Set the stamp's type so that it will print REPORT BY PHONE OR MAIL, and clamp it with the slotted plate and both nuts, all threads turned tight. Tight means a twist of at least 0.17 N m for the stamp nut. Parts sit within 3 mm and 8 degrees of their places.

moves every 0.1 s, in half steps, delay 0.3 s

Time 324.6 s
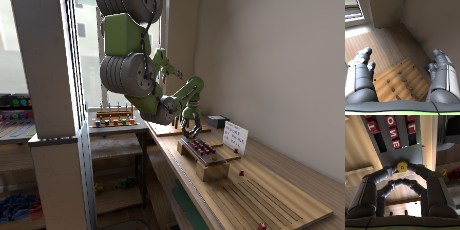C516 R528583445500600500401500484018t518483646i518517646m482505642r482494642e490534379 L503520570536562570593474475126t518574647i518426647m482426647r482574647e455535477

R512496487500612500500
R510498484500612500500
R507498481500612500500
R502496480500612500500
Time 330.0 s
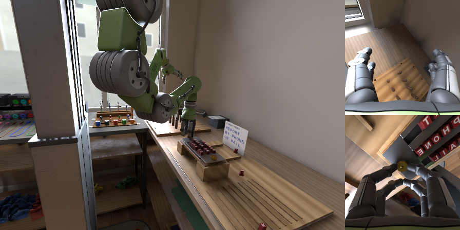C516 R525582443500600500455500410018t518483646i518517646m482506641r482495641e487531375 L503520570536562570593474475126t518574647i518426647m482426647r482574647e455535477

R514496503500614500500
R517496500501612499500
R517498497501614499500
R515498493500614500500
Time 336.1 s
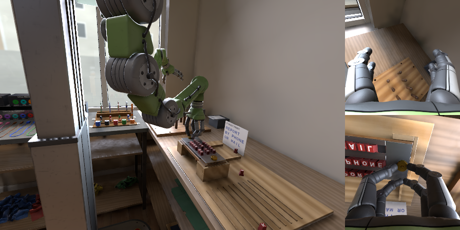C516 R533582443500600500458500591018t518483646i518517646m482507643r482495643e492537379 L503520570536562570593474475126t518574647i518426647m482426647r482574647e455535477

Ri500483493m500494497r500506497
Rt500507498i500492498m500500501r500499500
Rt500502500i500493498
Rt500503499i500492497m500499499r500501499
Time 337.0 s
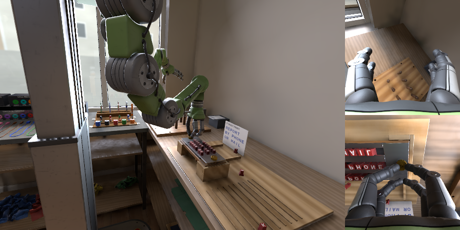C516 R533581443500600500464500593009t518487645i518512645m482507643r482494643e492537379 L503520570536562570593474475126t518574647i518426647m482426647r482574647e456535477

R498508493499514499500i500485493m500491496r500508496
Rt500509496i500483492m500490495r500509495
Rt500510496i500482492m500489495r500510495
Rt500511495i500481491m500488494r500512494
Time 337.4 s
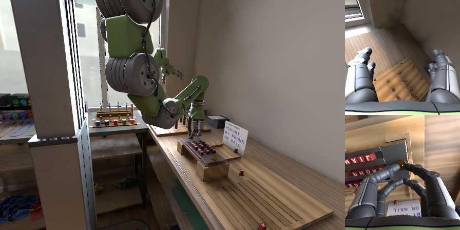C516 R533581442500600500480500598009t518487645i518512645m482507643r482495642e492537379 L503520570536562570593474475126t518574647i518426647m482426647r482574647e456535477

R500500497500500500500t500512494i500480490m500487493
Rt500513494i500479489m500486492r500514493
Rt500514494i500478489m500485492r500515492
Rt500515493i500477488m500484491r500516491
R500498497500500500500i500475487m500483491r500517491
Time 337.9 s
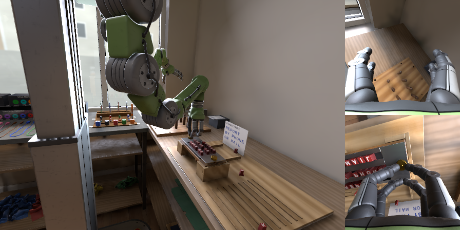C516 R533581442500600500482500598009t518487645i518512645m482506643r482495642e492537379 L503520570536562570593474475126t518574647i518426647m482426647r482574647e456535477

Rt500516492i500474486m500482490r500518490
Rt501517491i500473485m500481489r500519489
Rt501518491i500472484m500481488
Rm500480488r500519488
Rt500516492i500475486m500485490r500514490
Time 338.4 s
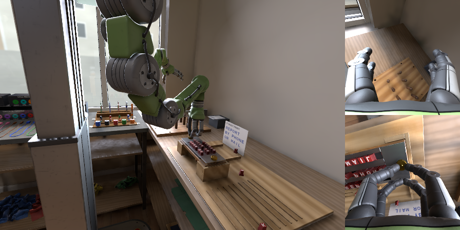C516 R533581442499600500482500598009t518487645i518512645m482506642r482496642e492537379 L503520570536562570593474475126t518574647i518426647m482426647r482574647e456535477

Rt500505497i500489494m500499498r500500498
Rt500494501i500505500m500514503r500484504
Rt500491502i500510502m500519505r500479506
Rt500489503i500512503m500516505r500483505
R497500497t500491502i500508502m500508502r500492502
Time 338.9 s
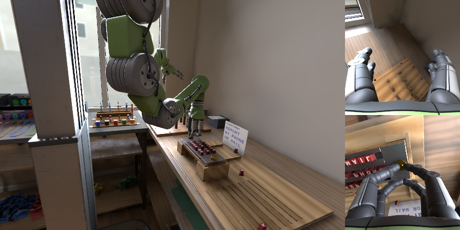C516 R533581442500600500482500598009t518487645i518512645m482507642r482495641e492537379 L503520570536562570593474475126t518574647i518426647m482426647r482574647e455535477

Rt500498500i500502500
Rt500501500m500499500
Rm500499500r500501500
hold
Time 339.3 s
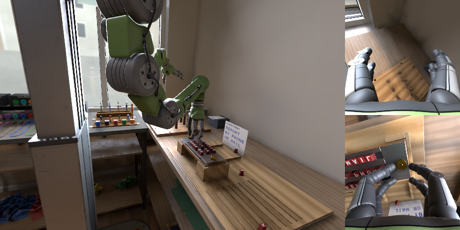C516 R533581442500600500482500598030t518477647i518522647m482524647r482476647e492537379 L503520570536562570593474475126t518574647i518426647m482426647r482574647e455535477

Rt500501500
hold
Rm500499500r500501500
R499502499501482499500
R496506502501456499500
R493504504500442500500
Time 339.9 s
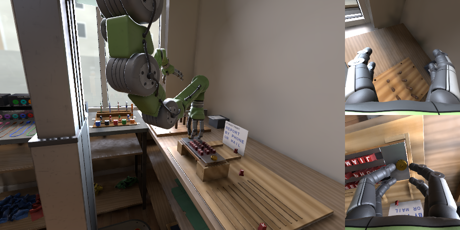C516 R533581442500600500482500598028t518478647i518522647m482523646r482477647e492537379 L503520570536562570593474475126t518574647i518426647m482426647r482574647e455535477

R494502506500438500500
R496500504500454500500
R497500500500480500500
hold
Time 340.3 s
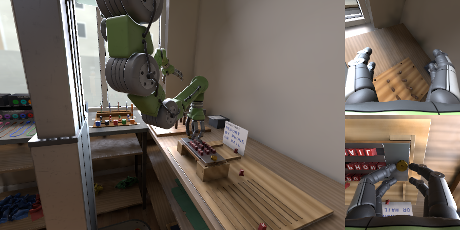C516 R533582443500600500457500590028t518478647i518522647m482522646r482478647e492537379 L503520570536562570593474475126t518574647i518426647m482426647r482574647e455535477

hold
Rt500501500
Rt500506500i500495500m500495500r500505500
hold
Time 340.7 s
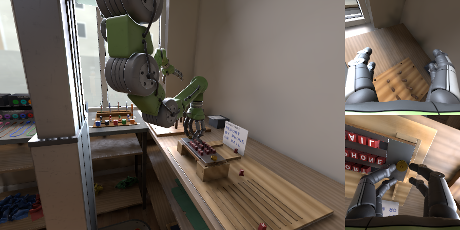C516 R532582444500600500439500579028t518478647i518522647m482522646r482478647e492536380 L503520570536562570593474475126t518574647i518426647m482426647r482574647e455535477

Rt500503500i500495500m500495500r500505500
Rt500500499i500499500m500495500r500505500
Rm500495500r500505500
Rm500495500r500505500
Rm500495500r500505500
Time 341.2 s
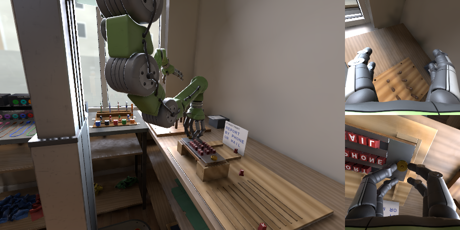C516 R532582443500600500439500579022t518481647i518519647m482518646r482482647e492536380 L503520570536562570593474475126t518574647i518426647m482426647r482574647e455535477

Rm500495500r500505500
Rm500495500r500505500
Rm500495500r500505500
Rm500495500r500505500
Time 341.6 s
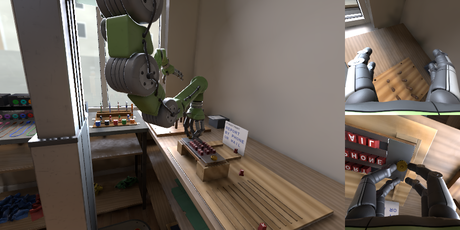C516 R532582444500600500439500579023t518480647i518519647m482512647r482488647e492536380 L503520570536562570593474475126t518574647i518426647m482426647r482574647e455535477

Rt500508497i500488496m500490495r500511495
Rt500521491i500470485m500473483r500527482
Rt500532482i500456471m500460467r500540467
Rt500534481i500455469m500459466r500541465
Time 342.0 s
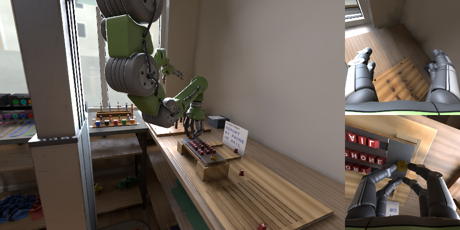C516 R532582444500600500439500579023t518480647i518519647m482507647r482493647e492536380 L503520570536562570593474475126t518574647i518426647m482426647r482574647e455535477

Rm500459466
R500504494500506500500t500527484i500460472m500460467r500540467
R501506493500516500500i500459471r500541466
R500506492500524500500
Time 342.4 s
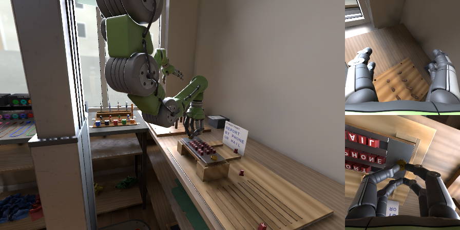C516 R532582444500600500439500579009t518487644i518512644m482505645r482496645e492536380 L503520570536562570593474475126t518574647i518426647m482426647r482574647e455535477

R500506492500526500500
R500506492500520500500
hold
hold
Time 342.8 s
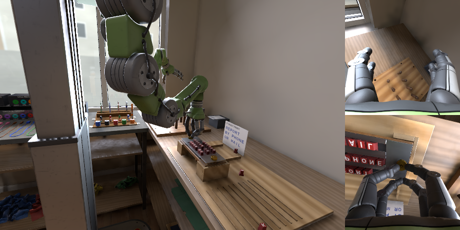C516 R533581443500600500447500585009t518487644i518512644m482505645r482496645e492536380 L503520570536562570593474475126t518574647i518426647m482426647r482574647e455535477

R500498497500500500500
hold
hold
hold
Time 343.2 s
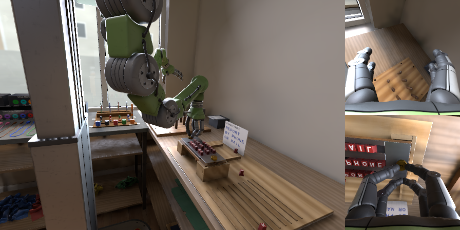C516 R533581443500600500454500589009t517487644i518512645m482505645r482496645e492537379 L503520570536562570593474475126t518574647i518426647m482426647r482574647e455535477

R500498497500500500500
hold
Rm500461467r500540466
Rt501528484r500539466
hold
Rt501523487i500465477m500468474r500532474
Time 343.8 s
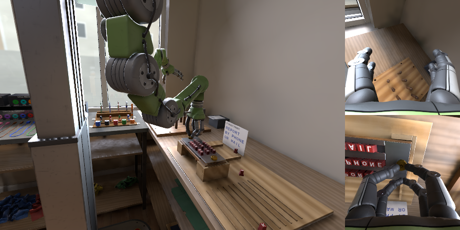C516 R533581443499600500454499589009t518487644i518512645m482505645r482496645e492537380 L503520570536562570593474475126t518574647i518426647m482426647r482574647e455535477

Rt501509496i500483492m500490491r500509491
Rt501494502i500504501m500515501r500485501
Rt500490503i500510502m500522503r500478503
R497500497t500489503i500512502m500520504
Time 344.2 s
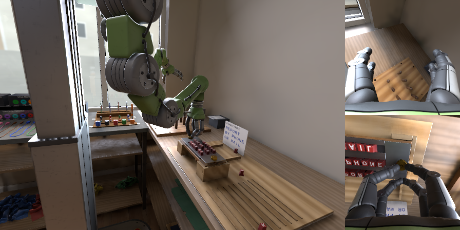C516 R533581443500600500454499589009t518487644i518512645m482505644r482496644e492537380 L503520570536562570593474475126t518574647i518426647m482426647r482574647e455535477

Rt500490502i500508501m500511502r500489502
Rt500497500i500503500m500503500
Rt500501500m500499500r500501500
Ri500499500
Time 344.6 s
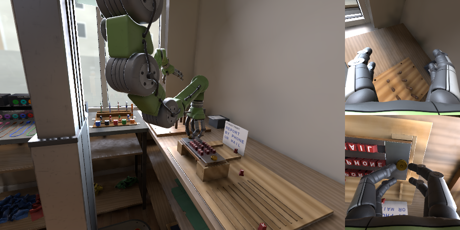C516 R533581443500600500454500589025t518479647i518520646m482522646r482478646e492536380 L503520570536562570593474475126t518574647i518426647m482426647r482574647e456535477

Rt500502500
R500498497m500499500r500501500
Rm500499500r500501500
Rm500499500r500501500
R497502500499480499500r500501500
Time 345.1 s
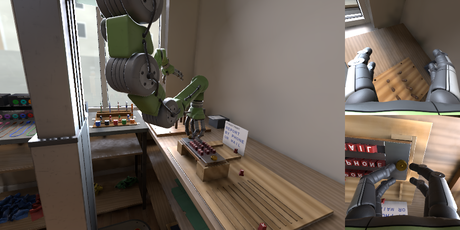C516 R533581443500600500454500589029t518477647i518522646m482524646r482476647e492537380 L503520570536562570593474475126t518574647i518426647m482426647r482574647e455535477

R494504503499450499500m500499500
R494504503500452500500m500499500r500501500
R496500499500478500500
R498498496501494499500
hold
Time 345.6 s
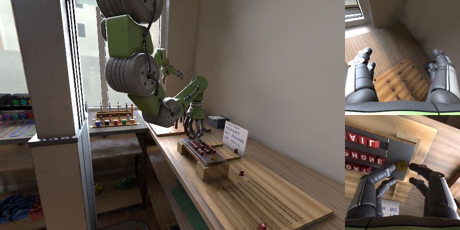C516 R532582444500600500436500576028t518478647i518522646m482523646r482477646e492536380 L503520570536562570593474475126t518574647i518426647m482426647r482574647e455535477

R500500497
Rt500502499i500499500r500501500
Rt500506499i500495500m500496500r500505500
Rt500505500
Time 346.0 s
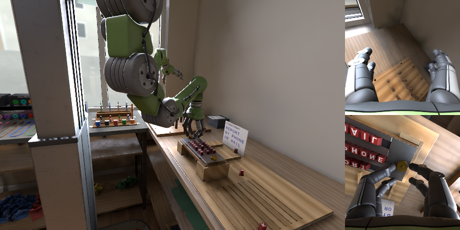C516 R532582444500600500431500573028t518478647i518522646m482522646r482478646e492536380 L503520570536562570593474475126t518574647i518426647m482426647r482574647e455535477

Rt500501500i500495500m500496500r500505500
Rt500499500i500501500m500496500r500505500
Rm500496500r500505500
Rm500496500r500505500
Rm500496500r500505500
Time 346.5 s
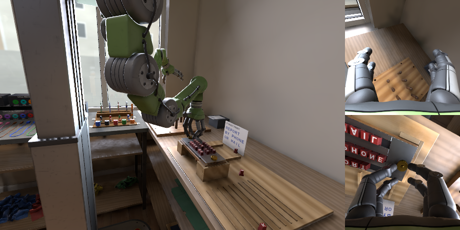C516 R532582444500600500431500573022t518481647i518519647m482519646r482482646e492536380 L503520570536562570593474475126t518574647i518426647m482426647r482574647e455535477

Rm500496500r500505500
Rm500496500r500505500
Rm500496500r500505500
Rm500496500r500505500
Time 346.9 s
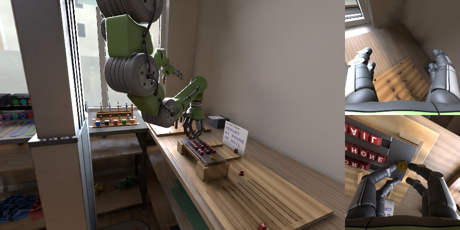C516 R532582444500600500431500573025t518480647i518520647m482515646r482487646e492536380 L503520570536562570593474475126t518574647i518426647m482426647r482574647e455535477

Rm500496500
Rm500496500
Rm500495500
Rt500510497i500486495m500487494r500514493
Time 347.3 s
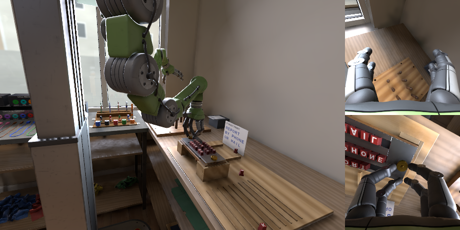C516 R532582444500600500431500573025t518480647i518520647m482510646r482494647e492536380 L503520570536562570593474475126t518574647i518426647m482426647r482574647e455535477

Rt500523490i500468484m500470481r500531480
Rt500533481i500455471m500458466r500544464
Rt500533480i500455470m500458464r500544462
Ri500460474m500458465r500543463
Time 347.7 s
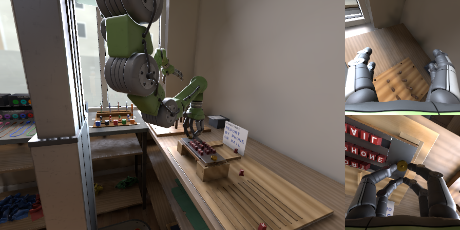C516 R532582444500600500431500573020t518482646i518518646m482506646r482495647e492536380 L503520570536562570593474475126t518574647i518426647m482426647r482574647e455535477

Rt500527483i500460472
R500504494500508500500
R501506493500518500500
R501506493500524500500
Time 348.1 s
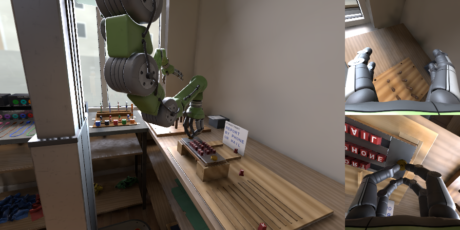C516 R532582444500600500432500573010t518487644i518513644m482506645r482497646e492536380 L503520570536562570593474475126t518574647i518426647m482426647r482574647e455535477

R501506493500526500500
R501506493500520500500
hold
hold
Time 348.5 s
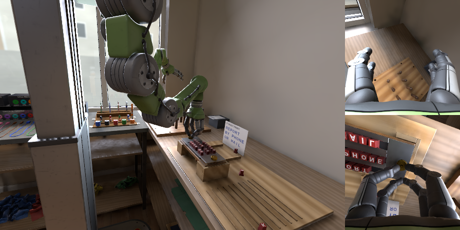C516 R532582444500600500441500581010t517487644i518513644m482506645r482497646e492536380 L503520570536562570593474475126t518574647i518426647m482426647r482574647e456535477

R500500497500500500500
hold
hold
hold
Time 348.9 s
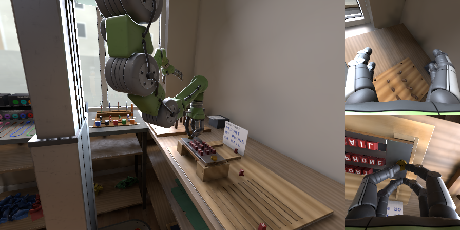C516 R533581443500600500446500584009t517488644i518513644m482506645r482497646e492536380 L503520570536562570593474475126t518574647i518426647m482426647r482574647e456535477

hold
R500498497500500500500
Rm500459465r500542463
Rm500460465r500541463
Rt501527484
Rt501526485i500462474m500463468r500538466
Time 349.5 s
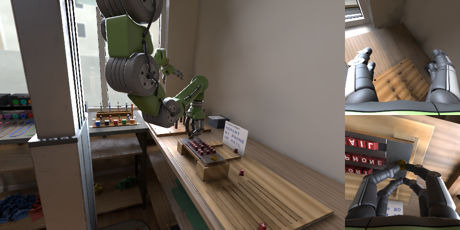C516 R533581443499600500446499584009t517488644i518513644m482506645r482497646e492536380 L503520570536562570593474475126t518574647i518426647m482426647r482574647e456535477

Rt501515493i500475487m500479484r500521483
Rt501499500i500497499m500506498r500492498
Rt501491502i500509502m500520502r500477502
Rt501489503i500511502m500520503r500477503
Rt501489503i500511503m500515503r500484503
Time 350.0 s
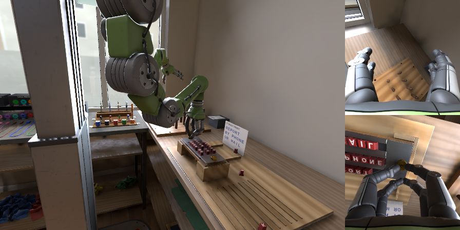C516 R533581443499600500446499584009t517488644i518513644m482506644r482496644e492536380 L503520570536562570593474475126t518574647i518426647m482426647r482574647e455535477

R497500497i500504501m500505501r500495501
Rt500500501
Rt499502500m500499500r500501500
Rm500498500
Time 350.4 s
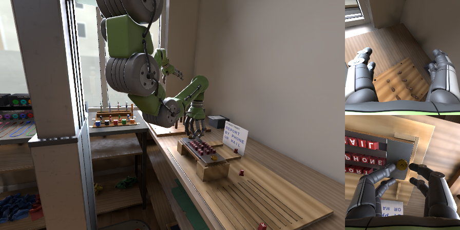C516 R533581443500600500446500584030t519477647i518523647m482525646r482475646e492536380 L503520570536562570593474475126t518574647i518426647m482426647r482574647e455535477

Rr500502500
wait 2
R500504497m500499500
R498508496499502499500
R498506496m500499500r500501500
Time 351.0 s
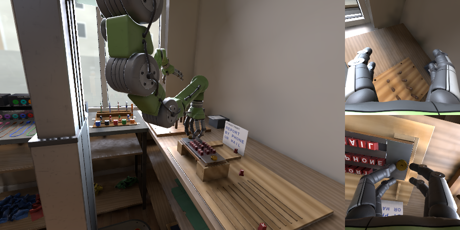C516 R533581443500600500446500584029t518478647i518523647m482524646r482477646e492536380 L503520570536562570593474475126t518574647i518426647m482426647r482574647e455535477

R497502497
hold
Rt501500500
hold
